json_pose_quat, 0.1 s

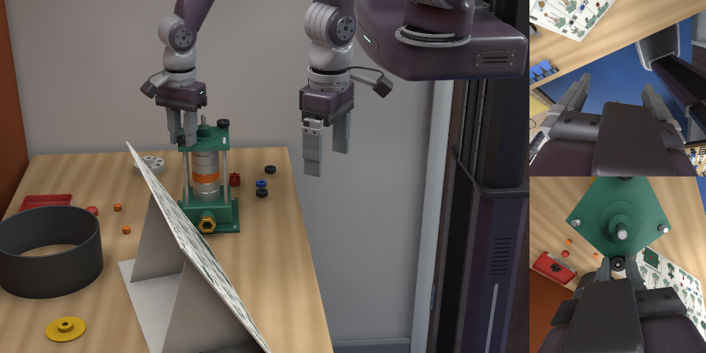R 513 -8 215, 0 0 -100, -85 52 0, 27. L 266 335 318, 0 0 -100, -57 -82 0, 94. Base. Camera 458 1505 855, -7 -90 -44, -100 8 -1
{"right": {"position": [0.513, -0.008, 0.215], "rotation": [0.002, -0.488, 0.873, 0.001], "gripper": 0.027}, "left": {"position": [0.266, 0.335, 0.318], "rotation": [0.001, -0.954, 0.299, 0.002], "gripper": 0.094}, "base": [0.000, 0.000, 0.000]}

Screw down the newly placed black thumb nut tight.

{"right": {"position": [0.514, -0.010, 0.215], "rotation": [0.001, -0.364, 0.931, 0.000], "gripper": 0.037}, "left": {"rotation": [0.002, -0.954, 0.299, 0.002]}, "base": [0.000, 0.000, -0.001]}
